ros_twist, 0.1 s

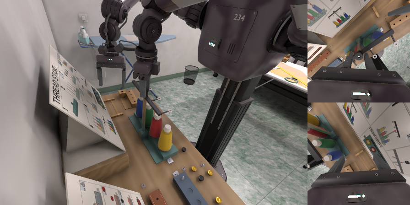R 503 -216 203, 13 23 -97, 87 -49 0, 89. L 431 -40 249, 0 0 -100, -69 -72 0, 34. Base. Camera 640 365 539, -42 -68 -60, -87 48 7

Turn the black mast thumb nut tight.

right_twist: {linear: {x: 0.000, y: 0.000, z: 0.000}, angular: {x: 0.00, y: 0.00, z: 0.00}}
right_gripper: {position: 0.089}
left_twist: {linear: {x: 0.000, y: 0.000, z: 0.000}, angular: {x: 0.00, y: 0.00, z: 0.00}}
left_gripper: {position: 0.000}
cmd_vel: {linear: {x: 0.000, y: 0.000}, angular: {z: 0.00}}
